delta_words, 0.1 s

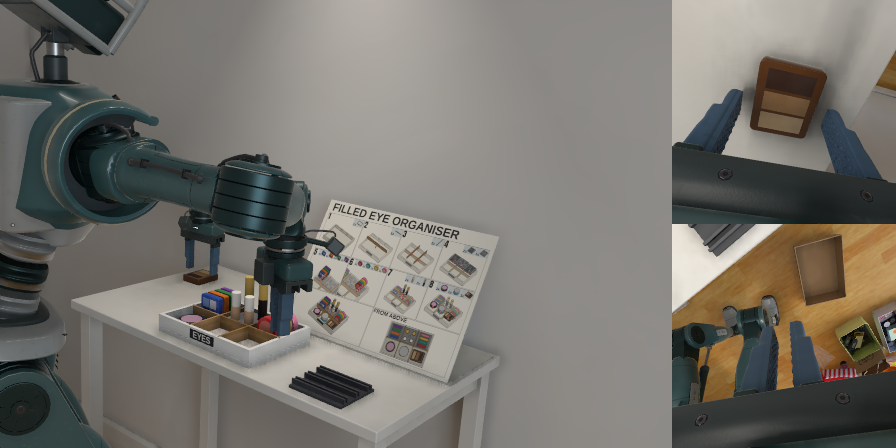R -60 445 1153, 0 100 0, 52 0 -86, 13. L -305 569 1851, 0 100 0, -82 0 58, 73. Base. Camera 604, 2 23 97, 100 -7 0

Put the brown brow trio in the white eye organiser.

R right 0 L left 1 down 13 near 1
